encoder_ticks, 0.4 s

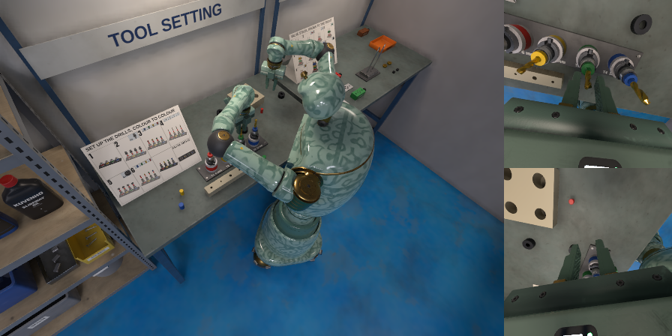R joints 125 78 -95 126 -120 131 -90, 353 -348 246, 0 0 -100, -100 -4 0, 26. L joints 111 -1 -96 90 134 -101 92, 404 -80 173, 0 0 -100, -48 -87 0, 24. Torso joints 319. Base. Camera 133 690 1069, 14 -54 -83, -94 -34 7
3467,2937,965,3482,679,3535,1027,26,3309,2034,954,3071,3575,898,3095,24,319,0,0,2048

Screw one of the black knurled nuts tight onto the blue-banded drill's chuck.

3447,2894,973,3469,696,3508,1055,66,3349,2040,969,3064,3627,873,3094,24,319,0,0,2048
